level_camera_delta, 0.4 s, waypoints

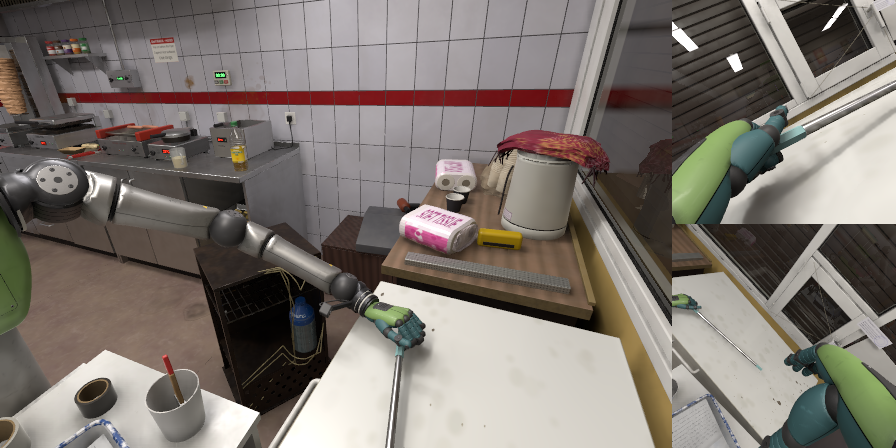R -376 -11 215, 0 100 0, 99 0 -16, 96, tips 15 -12 123, 21 106 124, 4 106 125, -13 107 122, -28 104 102. L 132 594 537, 40 73 -55, -62 66 43, 0, tips 57 -100 79, 22 -47 78, 5 -51 75, -12 -48 71, -29 -48 70. Camera 1459, -2 44 90, 100 4 0

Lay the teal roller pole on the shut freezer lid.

R500500500 L500529500509499499500t500500500i500499499m500499500r500500500l500500500
